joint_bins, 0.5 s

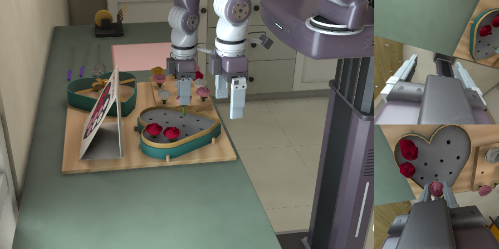R joints -30 54 14 102 -1 10 32, 380 -4 136, 0 0 -100, -1 -100 0, 32. L joints 13 17 33 121 0 9 -8, 317 251 240, -1 0 -100, 10 -100 0, 94. Torso joints 876. Base. Camera 586 1281 769, -14 -86 -48, -99 16 1

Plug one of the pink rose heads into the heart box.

127 144 130 115 127 123 129 70 128 128 128 128 128 128 128 255 128 128 128 128
